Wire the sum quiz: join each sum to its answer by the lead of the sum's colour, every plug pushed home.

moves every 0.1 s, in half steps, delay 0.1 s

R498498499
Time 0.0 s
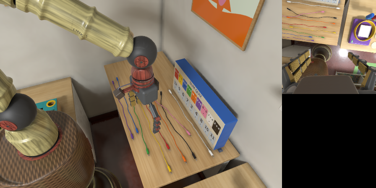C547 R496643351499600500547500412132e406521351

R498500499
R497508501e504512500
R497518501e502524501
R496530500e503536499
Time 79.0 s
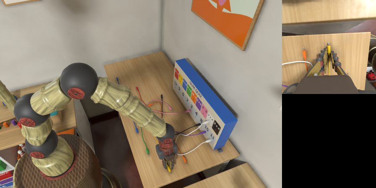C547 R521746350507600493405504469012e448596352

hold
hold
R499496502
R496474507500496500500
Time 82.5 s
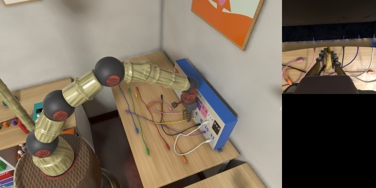C547 R556735414509600503531500405011e464612380

hold
R503498499500496500500
R507498500501494498500
R510498499
R507498500
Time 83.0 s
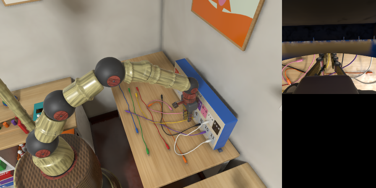C547 R557735415510599503533500406011e465613380

R508496503
R510494504
R509494501
hold
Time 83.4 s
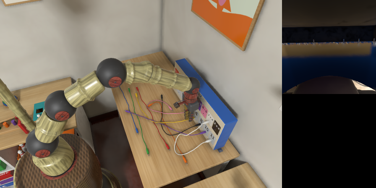C547 R559735415509599503533500406011e466614381

hold
hold
R500494500502500494500
R502492501503500492500
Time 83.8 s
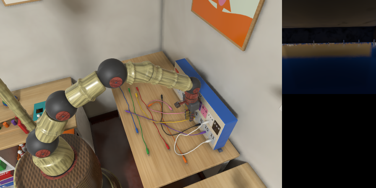C547 R560735415510599504534500406011e466614381

R502490501503500492500
R504490500
R509490501
R512492503
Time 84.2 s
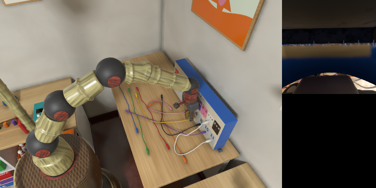C547 R560735415513599505534500406011e465613380

R514492504500500496500
R514492504
R512490503
hold
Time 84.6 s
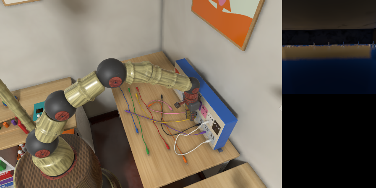C547 R561735416513599504534500406011e466614381

hold
R504494500502500497500
R499494497501500498513
hold
R498496499
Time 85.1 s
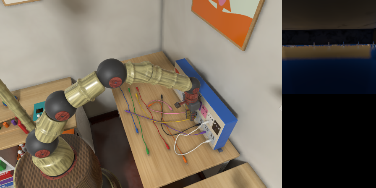C547 R561735416512599504534500406011e466614381

hold
R497496498500500500500
hold
R495492497500502500500
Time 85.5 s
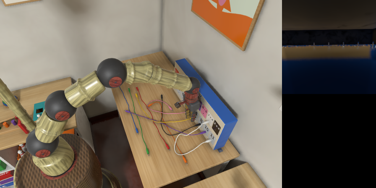C547 R561735416513599504534500406024e466614381

R483474494500506500500
R468452494500514500500
R456442505501532503500
R452450519500550504500
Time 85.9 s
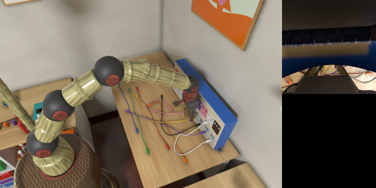C547 R558731415513599504529500404024e462610380

R458470532500560504500
R464488538501562506500
R467500541501560506500
R471502541501560506500
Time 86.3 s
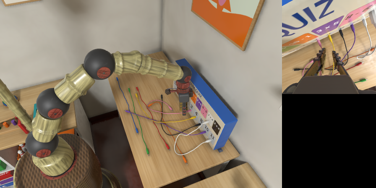C547 R549724421511599499489500401024e456605383

R474502540504560505500
R475502539504560505500
R474504540504560505500
R475508543505560503500
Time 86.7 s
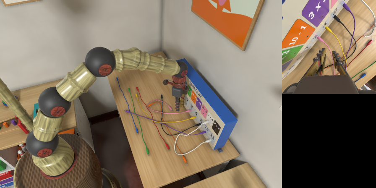C547 R544725430506600496447500415024e456607388

R475512546505556503500
R476514544503550502500
R481518540503536502500
R484522532502522501500
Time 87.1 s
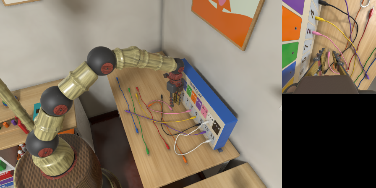C547 R539728440503600497417500444024e456610393

R491522518503510499500
R495518508
R497508501
R498500499
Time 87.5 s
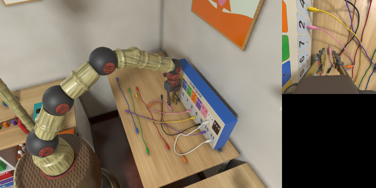C547 R536733445502600498412501453024e456612396

R499498497500500500500
hold
hold
hold
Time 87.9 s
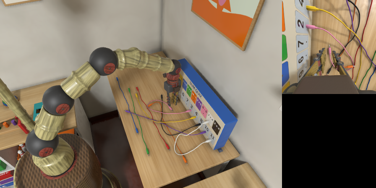C547 R536734445502600497412501453024e457613397

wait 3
R499496497
hold
hold
R490518508502498501500
R484540518502496501500
R485554516
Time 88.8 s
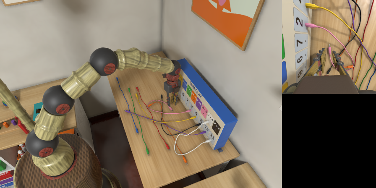C547 R535737446501600498412500452024e457613397

R493548507500498500500
R497532498
R498512496500500500476
R499500497
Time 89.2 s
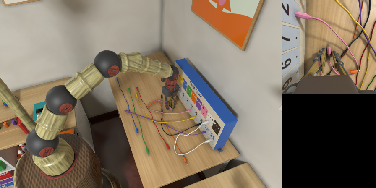C547 R534746448501600498413500451024e459619400

R498502499
hold
Re511504505
hold
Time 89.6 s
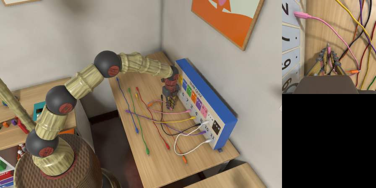C547 R534746448502600498413500451012e459619400

hold
hold
R492470495500496500500
R487440491500492500500
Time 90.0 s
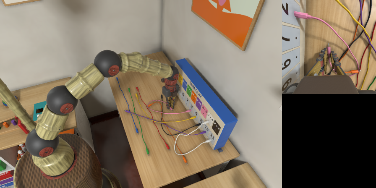C547 R534746448501600498413500451011e459618400

R485406479500474500500
R487396461500452500500
R494404446499442502500
R499422438499440502500
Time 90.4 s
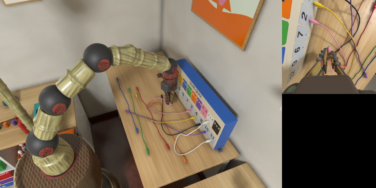C547 R531728443503600499428501431011e452607395

R505438432497440501500
R509446430497440501500
R514452426497440501500
R518456424498440499500
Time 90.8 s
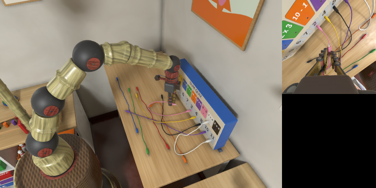C547 R533715429503600499465500406011e448598386

R525460421500440500500
R532462416498440499500
R549458412498442499500
R561458416498446499500
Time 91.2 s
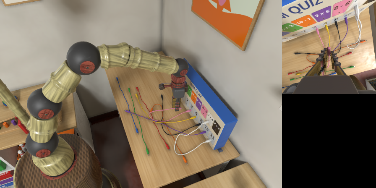C547 R539707412503600501509500400011e447594377

R575478434497464501500
R581506459498482499500
R564530486
R540538500
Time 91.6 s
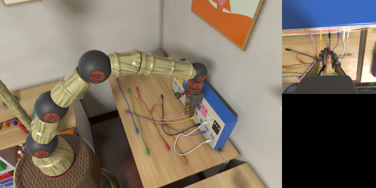C547 R555705400502600501531500405011e456599371

R522526507
R513510506
R507500504
hold
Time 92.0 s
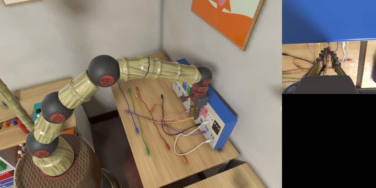C547 R560710401503600501531500405011e462605372

R499500502
R499498502
hold
hold
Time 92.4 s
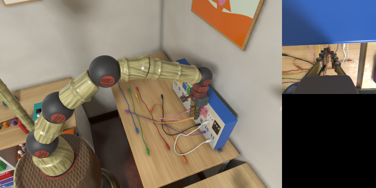C547 R561711401503600501531500405011e462605373

hold
hold
hold
R496496502
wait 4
R503496499500498500500
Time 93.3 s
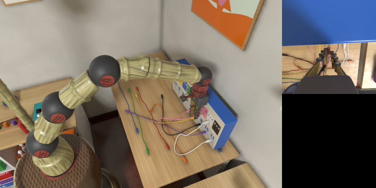C547 R561711401503600501531500405011e462605373

R506496502
R508496503500498500500
R508496503501496498500
R508496503
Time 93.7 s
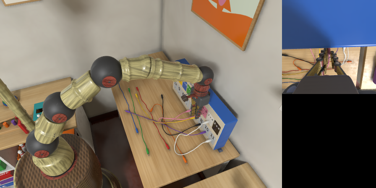C547 R562710402503600501532500405011e463606373

R508496503
R510496504
R510496504
hold
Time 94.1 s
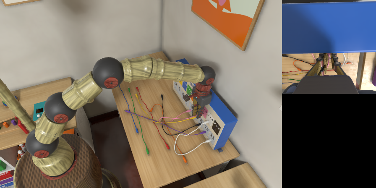C547 R564711403503600501533500406011e465608373

hold
hold
R503494502
R508494503499500497500
R508494503500500496500
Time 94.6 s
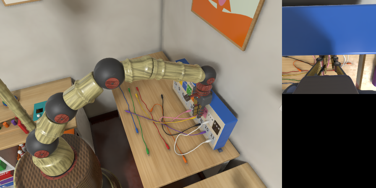C547 R565711403503600501533500406011e466609374

R508492503
R511492505
R514492504502500497500
R514492504
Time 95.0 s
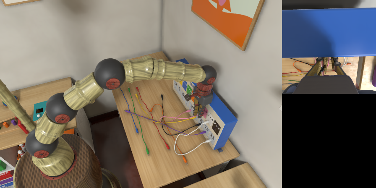C547 R566711403504600501533500406011e466610374

hold
R510490504
hold
hold
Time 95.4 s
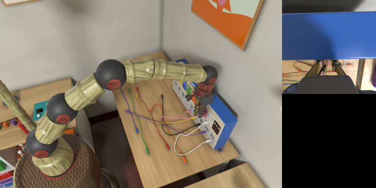C547 R567711403504600501533500406011e467611374

R502494501501500498500
R497496498500500500513
hold
hold
hold
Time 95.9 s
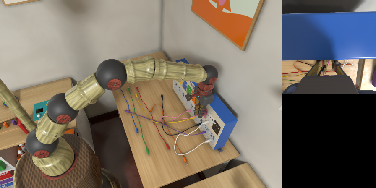C547 R567711403503600501533500406011e467610374

hold
hold
R496498500
hold
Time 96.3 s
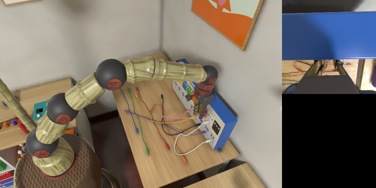C547 R567711403503600501533500406024e467610374

R494492498
R480472494500496500500
R461452494500490500500
R430448505500472500500
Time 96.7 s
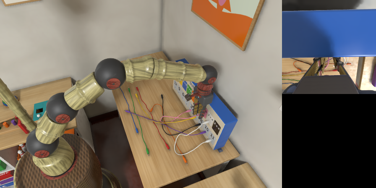C547 R565709403503600501534500406024e465608374

R404462520500454500500
R399484528499444502500
R409500532499440502500
R417512533499440502500
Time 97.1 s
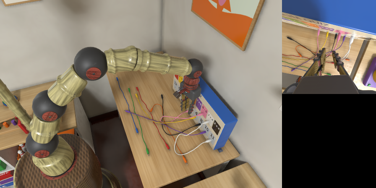C547 R548701406503600502560500420024e451595373

R421514530499442502500
R423514527499442502500
R428516528499440502500
R430518529499440502500
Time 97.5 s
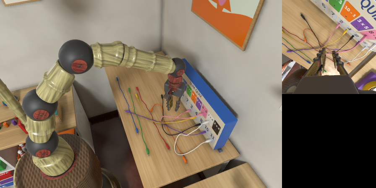C547 R531705413502600503588499453024e441590374

R431518530500442500500
R432518528500442500500
R431520527501440503500
R432520528501440503500
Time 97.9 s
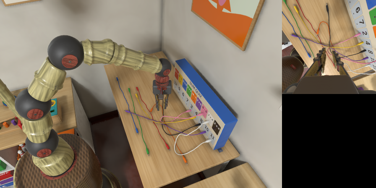C547 R516709419501600502600499496024e434587376

R432522528500442500500
R431522530500442500500
R428522530500442500500
R428526530500442500500
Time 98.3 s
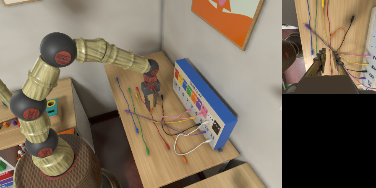C547 R501715425499600502592500539024e428585378

R425528533502440501500
R420534537501440503500
R414536538499444502500
R413538539500452500500
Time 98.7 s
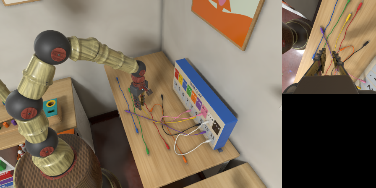C547 R485721433498600501566500575024e423585381

R417538537502464501500
R432534528502480501500
R452528519
R471520512
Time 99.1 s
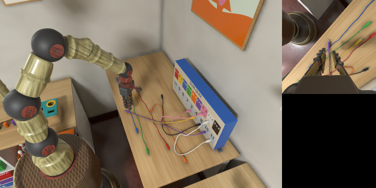C547 R468730441498600500543501590024e418586387

R484512506
R493506500
R497502498
hold
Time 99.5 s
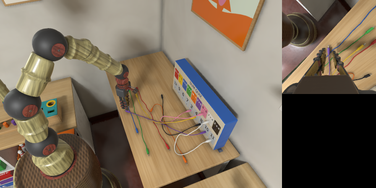C547 R464734443498600500543500590024e418587389

hold
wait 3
R502496497
hold
hold
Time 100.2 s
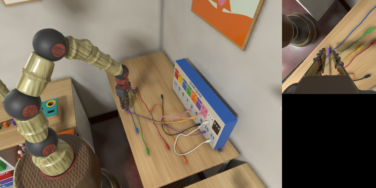C547 R464734443498600501544500590024e418587389

hold
R512518489499502497496
R525538480499504494500
R520546484
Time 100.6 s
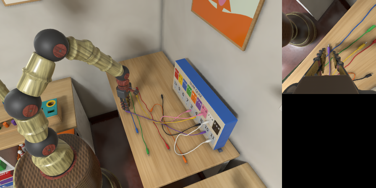C547 R466737442499600500544500590024e419588389

R507536493
R498524496
R498510496
R497500493
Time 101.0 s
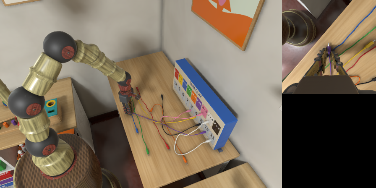C547 R468745440500600500545500589020e423592392

R495496490
R495496490
R496496488
R496502491501500503500
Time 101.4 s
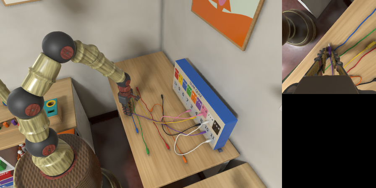C547 R467745439500600500545500589020e423592392

R499508494504500505480
R501508498502500504500
R499508497
hold
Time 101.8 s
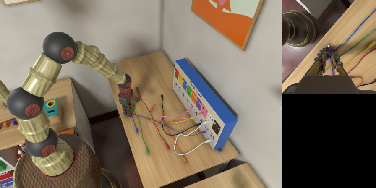C547 R467745438498600502545499589019e424592391

hold
hold
hold
hold
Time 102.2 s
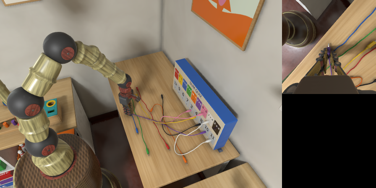C547 R467745439498600502545499589011e424592391

hold
R504482483499504502500
R514456471499510502500
R530432457500528500500
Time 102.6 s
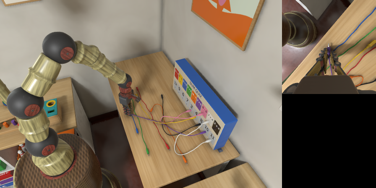C547 R468743437498600502547499588011e423592391

R538426444500546500500
R541434439497556501500
R544444443497558501500
R545452448498558499500
